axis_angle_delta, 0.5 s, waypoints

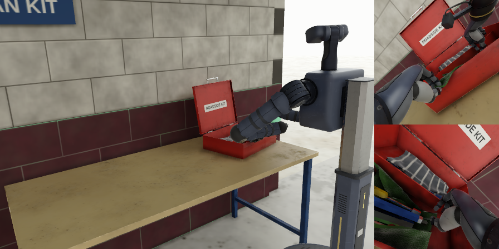R 638 -144 62, 9 2 -100, 98 20 9, 7, tips 15 31 124, 16 62 125, 7 43 74, -10 40 66, -22 39 59. L 477 41 105, 48 5 -88, -87 -9 -48, 0, tips 16 -45 122, 20 -58 125, 4 -56 124, -13 -53 122, -28 -54 109. Base. Camera -775 1375 697, 80 -54 -25, -56 -82 -4

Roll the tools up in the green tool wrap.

right position: 0.0 0.0 -1.6; rotation: 0.26 -0.97 -0.01 3.1; thumb: 0.0 0.0 0.0; index: 0.0 0.0 0.0; middle: 0.0 0.0 0.0; ring: 0.0 -0.1 0.0; little: 0.0 -0.1 0.0
left position: 0.0 0.0 0.0; thumb: 0.1 -0.9 -0.4; index: 0.0 0.9 -0.3; middle: 0.0 0.2 -0.1; ring: 0.0 -0.1 0.0; little: 0.0 0.0 0.0
base: 0.0 0.0 0.0
